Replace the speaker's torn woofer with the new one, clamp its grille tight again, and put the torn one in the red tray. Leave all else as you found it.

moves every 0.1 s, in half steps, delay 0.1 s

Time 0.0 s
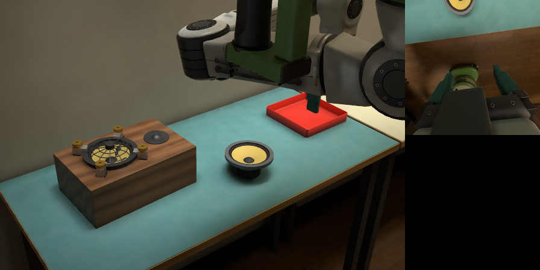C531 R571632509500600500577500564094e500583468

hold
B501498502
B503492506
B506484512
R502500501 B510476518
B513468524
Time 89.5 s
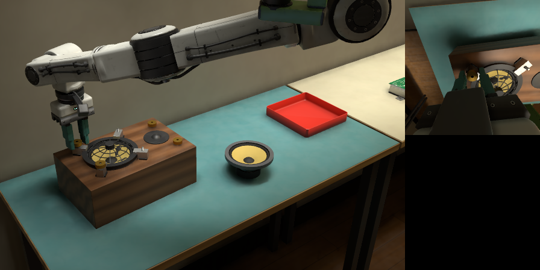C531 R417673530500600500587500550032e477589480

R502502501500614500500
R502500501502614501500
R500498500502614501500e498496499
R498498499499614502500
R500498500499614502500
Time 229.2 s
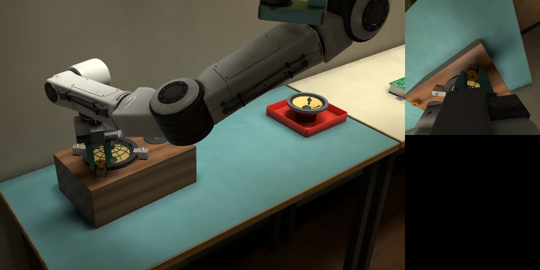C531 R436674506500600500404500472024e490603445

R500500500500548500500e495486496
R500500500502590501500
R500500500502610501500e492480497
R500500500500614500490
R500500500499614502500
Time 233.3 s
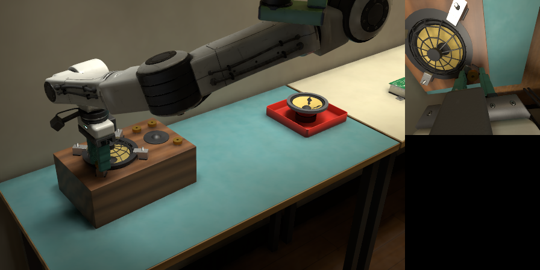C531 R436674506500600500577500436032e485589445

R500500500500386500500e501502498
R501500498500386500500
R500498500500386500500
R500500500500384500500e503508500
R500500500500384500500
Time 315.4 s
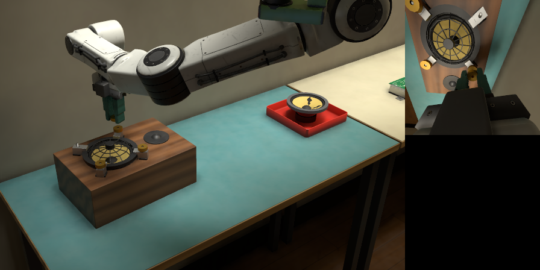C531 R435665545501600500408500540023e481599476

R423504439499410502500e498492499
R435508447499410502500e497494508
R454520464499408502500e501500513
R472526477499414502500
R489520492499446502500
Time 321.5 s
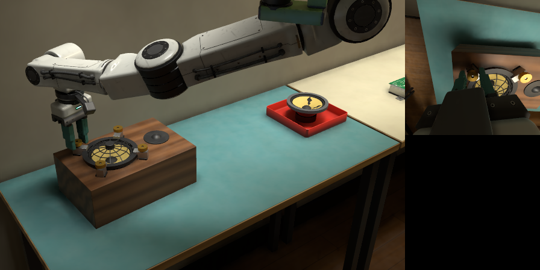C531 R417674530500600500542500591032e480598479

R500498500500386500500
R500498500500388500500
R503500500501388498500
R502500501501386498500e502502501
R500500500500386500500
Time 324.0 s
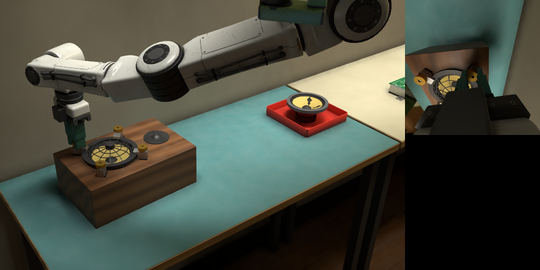C531 R417674530500600500448500586023e480598480

R503498500500620500500
R503498500500620500500
R503498500500620500500e498494496
R503498500500618500500
R503498500500618500500
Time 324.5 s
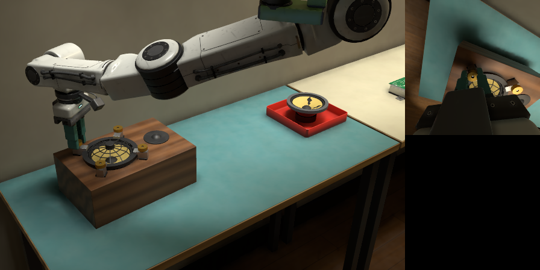C531 R417674530500600500552500585023e480597480

R501498498500620500500
R501498498500620500500e497492498
R501498498500620500500
R501498498500618500500
R501498498500618500500
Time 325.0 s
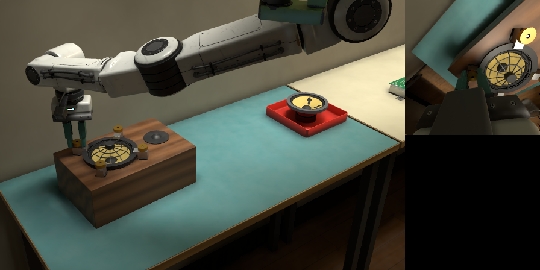C531 R417674530500600500600500492023e479596479

R501498498500620500500
R501498498500620500500e497490498
R501498498500620500500
R501498498500618500500
R500498500500618500500
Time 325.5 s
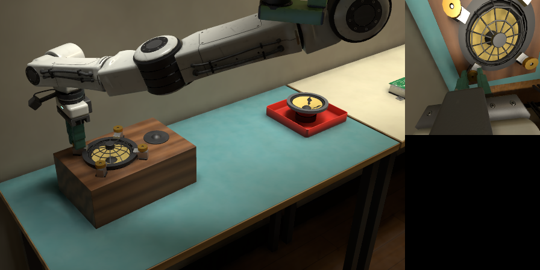C531 R417674530500600500539500408023e479596479

R500498500500612500510
R500498500500576500509
R500498500500534500500
hold
hold
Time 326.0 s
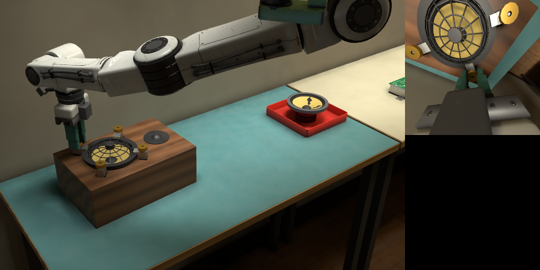C531 R417674530500600500473500404023e479596479

R500498500500500500500
hold
hold
hold
R500500500500454500500e497494500
R500500500500406500500
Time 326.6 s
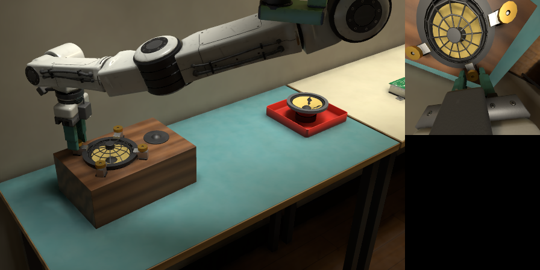C531 R417674530500600500485500401032e479595479

R500498500500388500500
R503500500500386500500
R501500498500386500500
R500498500500386500500e500500503
R500498500500386500500
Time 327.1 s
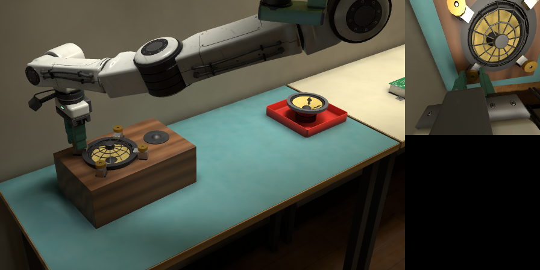C531 R417674530500600500578500437032e479596479

R502500501500386500500
R503500500501386498500
R500500500500386500500e499498502
R498498499500384500500
R500498500500386500500
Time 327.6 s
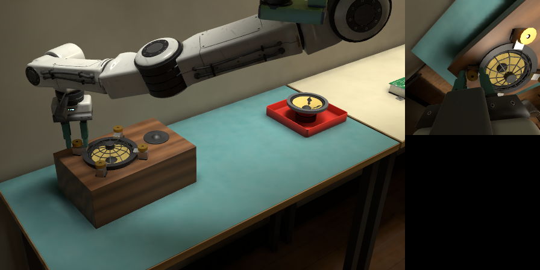C531 R417674530500600500593500536032e480597479

R503500500501386498500
R502500501500386500500
R500500500500386500500e497496500
R500500500500386500500
R498498499500386500500
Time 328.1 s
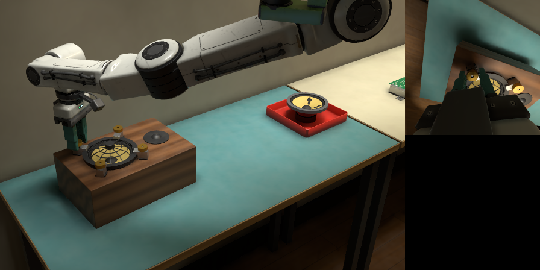C531 R417674530500600500515500599032e480597479

R500498500501386498500
R502498501501386498500
R501500498500386500500
R502500501500386500500e500502500
R500498500500384500500
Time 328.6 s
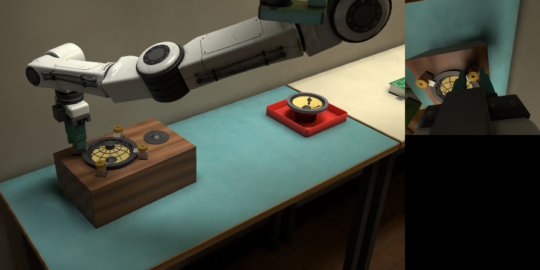C531 R417674530500600500422500562032e480599479

R500498500500384500500
R502500501500386500500
R500500500500386500500
R500500500500394500484e499500502
R500500500500428500500
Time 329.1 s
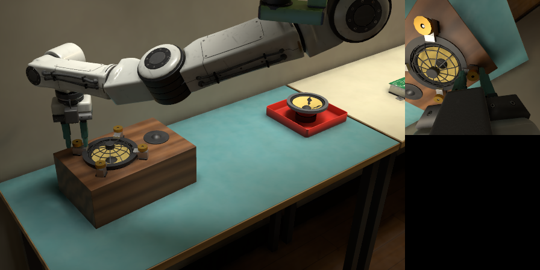C531 R417674530500600500406500465032e481600480

R500498500500468500500
hold
R501498498500506500500
R501498498500546500500
R501498498500588500500
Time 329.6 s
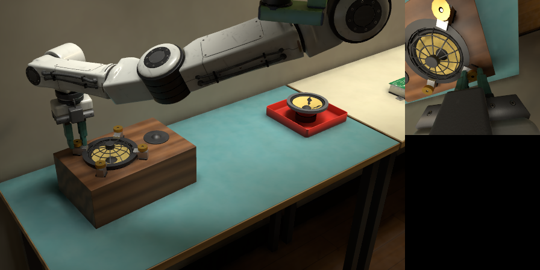C531 R417674530500600500407500464023e481600479

R501500498500610500490
R501500498500616500500e497492500
R501500498500616500500
R500498500500614500500
R500498500500614500500
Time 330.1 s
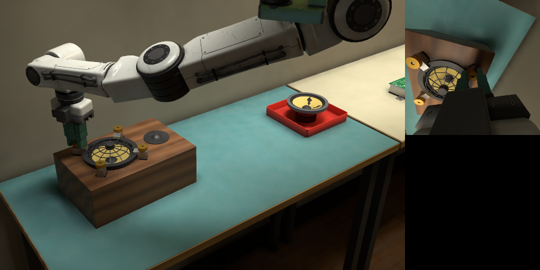C531 R417674530500600500421500561023e480599480

R500500500500614500500
R500500500500614500500e498494499
R500500500500614500500
R500500500500614500500
R500498500500616500500e498492499
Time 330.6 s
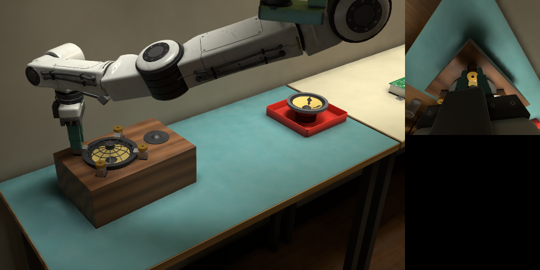C531 R417674530500600500514500599023e480598480

R500498500500616500500
R500500500500614500500
R500500500500614500500
R500500500500614500500e498492499
R500498500500614500500
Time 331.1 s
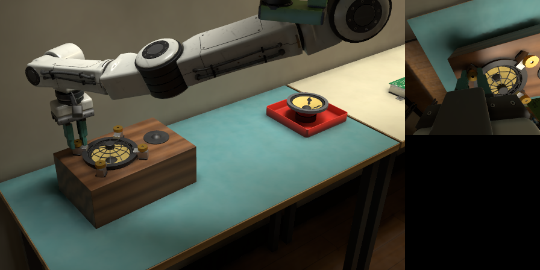C531 R417674530500600500593500537023e480597480

R500498500500614500500
R500498500500614500500
R500498500500616500500
R500500500500616500500e498490499
R502500501500614500500
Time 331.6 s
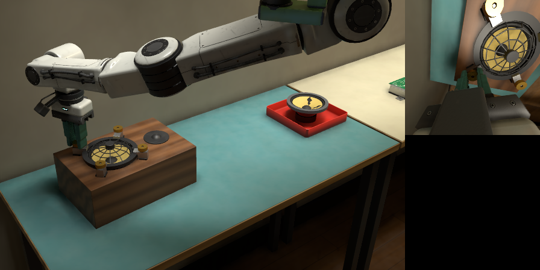C531 R417674530500600500578500438023e479596480

R500498500500614500500
R502498501500614500500
R500498500500614500500
R501498498500608500510
R501498498500572500509
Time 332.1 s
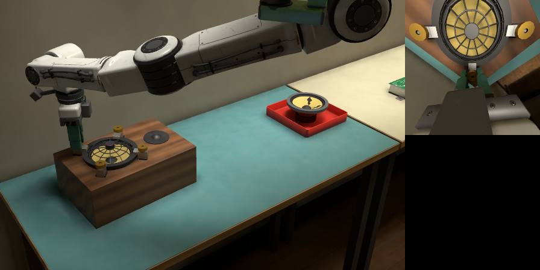C531 R417674530500600500487500401023e479596479

R501498498500532500500
hold
R502498501500502500500
R500500500
R500500500e497494500
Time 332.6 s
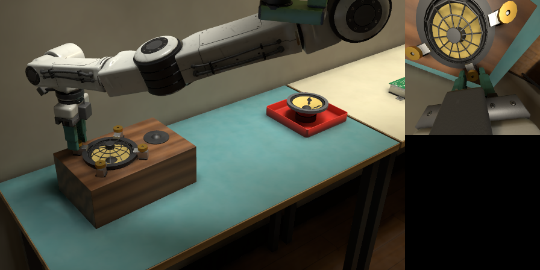C531 R417674530500600500472500404032e479596479

Re497494500
hold
hold
hold
R500500500500454500500
R500500500500406500500
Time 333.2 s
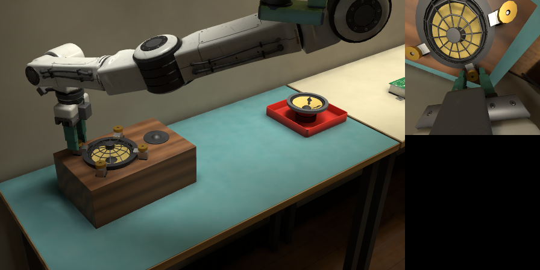C531 R417674530500600500476500403032e479595479

R502500501500386500500
R502498501500386500500e501498498
R501498498500386500500
R500498497500386500500
R500500500500386500500
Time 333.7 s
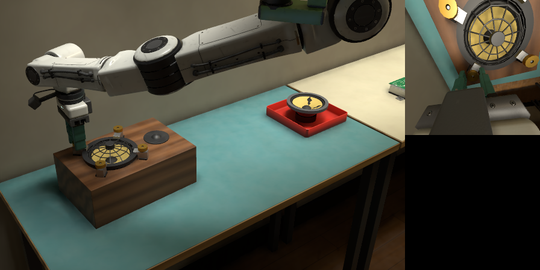C531 R417674530500600500571500429032e479596479

R502500501500386500500e500500500
R502500501500384500500
R500498500500384500500
R500500500501386498500
R500500500500386500500
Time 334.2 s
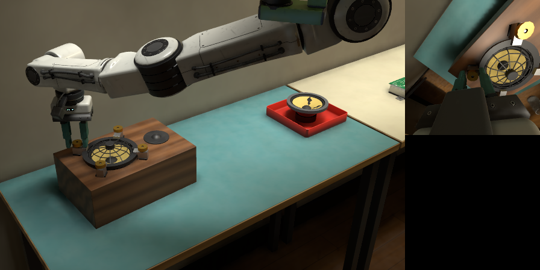C531 R417674530500600500596500527032e480597479

R500498500500386500500e500500500
R502498501500386500500
R501498498500386500500
R500500500500384500500e500502500
R500500500500384500500
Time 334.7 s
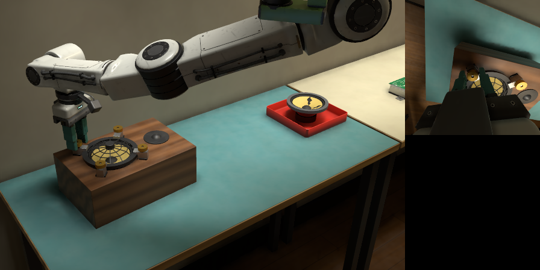C531 R417674530500600500525500597032e480598479

R500500500500386500500
R501498498501386498500
R501498498501386498500e500500500
R500500500500386500500
R500500500500386500500
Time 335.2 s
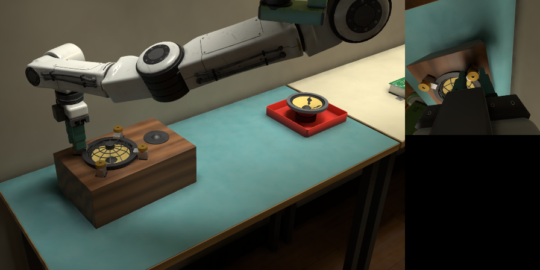C531 R417674530500600500428500569032e480599479

R502500501500386500500
R500498500500384500500
R500498500500384500500e500500500
R500500500500392500484
R500500500500430500500
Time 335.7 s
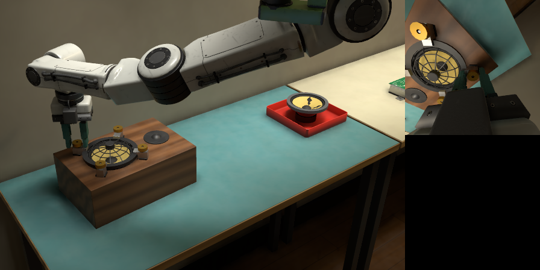C531 R417674530500600500404500472032e481600480

R503500500500468500500
hold
R500498500500506500500
R500500500500546500500
R500500500500590500500
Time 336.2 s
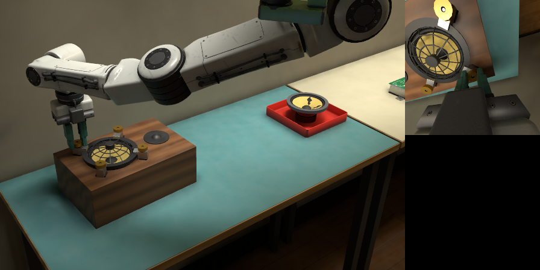C531 R417674530500600500410500455023e481601479

R500500500500610500500e494488501
R502500501500614500490
R502500501500616500500
R502500501500616500500
R502500501500614500500
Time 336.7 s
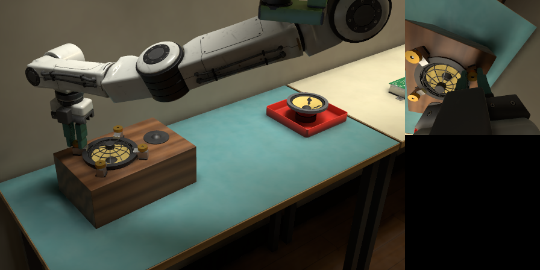C531 R417674530500600500415500552023e480599480

R502500501500614500500
R502500501500614500500e498492499
R502500501500616500500
R503500500500616500500
R503500500500614500500
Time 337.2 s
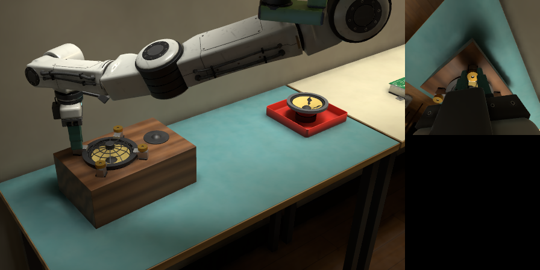C531 R417674530500600500503500600023e480598480

R503500500500614500500
R503500500502614501500e496494495
R503500500502616501500
R501500498500616500500
R501500498500614500500
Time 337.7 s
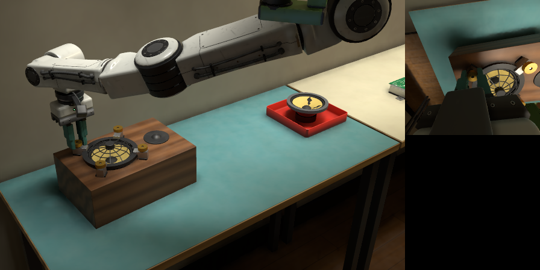C531 R417674530500600500588500547023e480597480

R501500498500614500500
R501500498500614500500e498494499
R501500498500614500500
R501500498500616500500
R501500498500616500500
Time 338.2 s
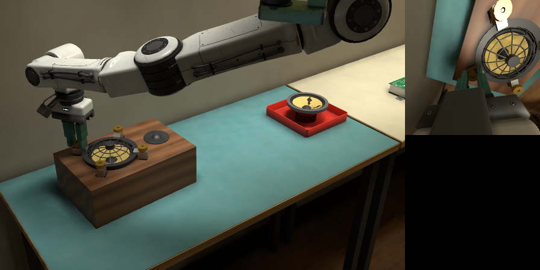C531 R417674530500600500585500447023e479596480

R500500500500614500500e500492500
R500500500502614501500
R500500500502614501500
R500500500502608501510
R500500500502572501509
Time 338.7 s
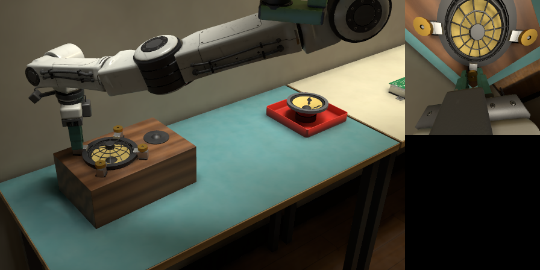C531 R417674530500600500496500400023e479596480

R500500500500532500500
R500500500500510500500
hold
hold
R500498500
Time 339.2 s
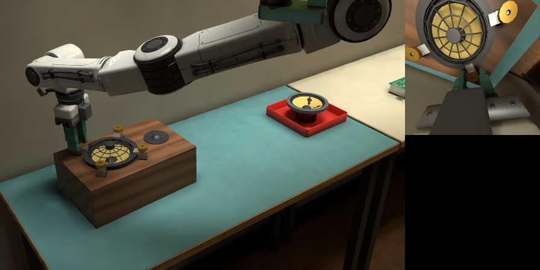C531 R417674530500600500472500404032e479596480

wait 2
R500498500500452500500
R500498500500402500500e500496497
R500500500500382500500
R500500500500382500500
R502500501500382500500
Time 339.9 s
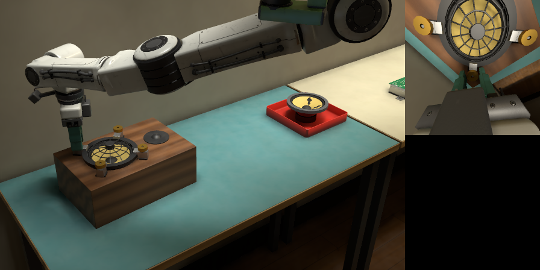C531 R417674530500600500538500408032e479596480

R500498500500380500500
R501500498500380500500e498498499
R503500500500382500500
R502498501500382500500
R500500500498380499500
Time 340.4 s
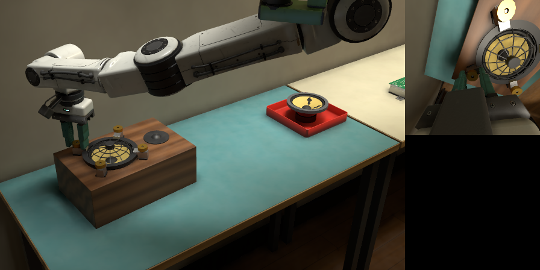C531 R417674530500600500600500491032e480597479

R500500500498380499500
R500500500500382500500e500500500
R500498500500382500500
R500498500500380500500
R502500501500380500500
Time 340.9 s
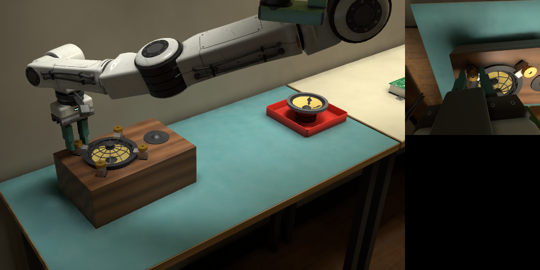C531 R417674530500600500554500584032e480598480

R500500500500382500500e503502500
R500498500500382500500
R500498500500388500484
R501500498500426500500
R501500498500466500500
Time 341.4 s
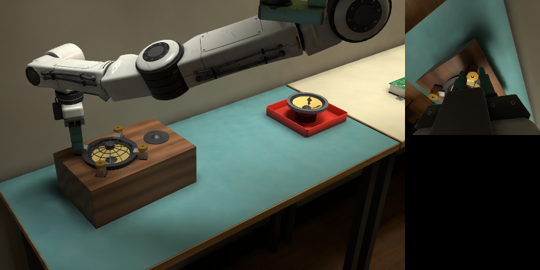C531 R417674530500600500455500589032e480599480

hold
R500498500500506500500
R500498500500544500500
R500498500500586500500e498494499
R500500500500606500490
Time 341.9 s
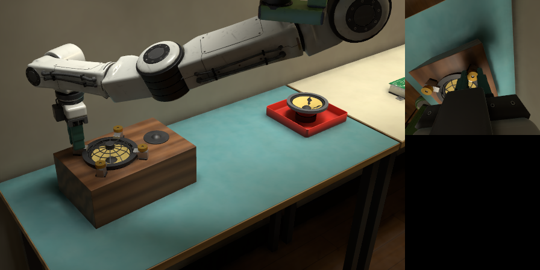C531 R417674530500600500467500594023e480599480

R500500500500608500500
R500500500500608500500e498492499
R500500500500610500500
R500500500500610500500
R500500500500610500500
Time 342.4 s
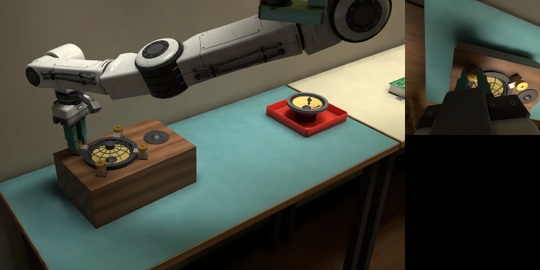C531 R417674530500600500562500579023e480597480

R500500500500610500500
R500500500500610500500e498492499
R500500500500610500500
R500500500500608500500
R500500500500608500500
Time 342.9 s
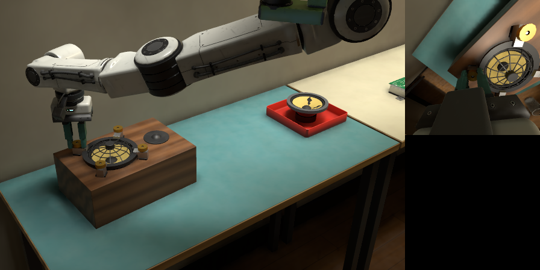C531 R417674530500600500599500490023e479597480

R500500500500610500500
R500500500500610500500e498494499
R500500500500606500500
R500500500500588500500
R500500500500566500500
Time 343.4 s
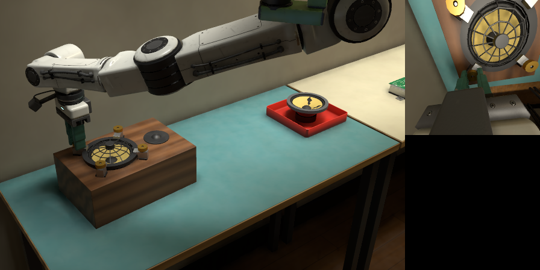C531 R417674530500600500548500412023e479596480

R500500500500536500500
R500500500500514500500
hold
hold
R502498501500500500511
R502498501500496500500
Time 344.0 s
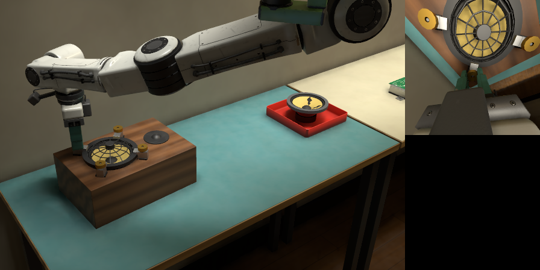C531 R417674530500600500528500404023e479596480

hold
hold
hold
hold
hold
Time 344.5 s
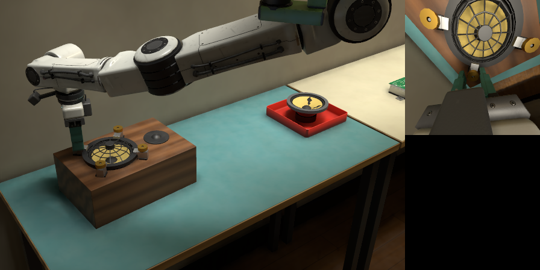C531 R417674530500600500529500404034e479596480

hold
R501482498
R501462498500498500526
R498432499e491464479
R500412500500500500500e488452476
R500408500e491454479
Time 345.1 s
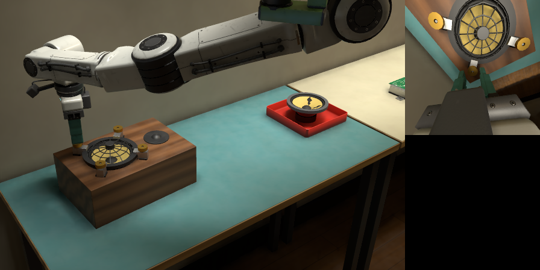C531 R417664530500600500530500405038e477589475

R502418501e493462485
R500438500e494468491
R501456498
R500478500
hold
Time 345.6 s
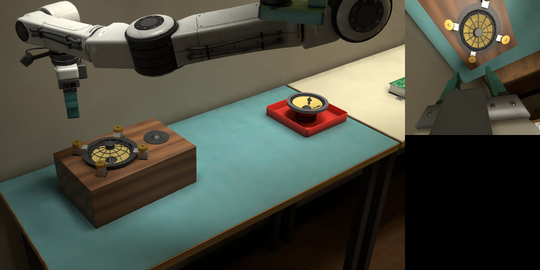C531 R417647530500600500530500405060e476582473

hold
hold
hold
hold
hold
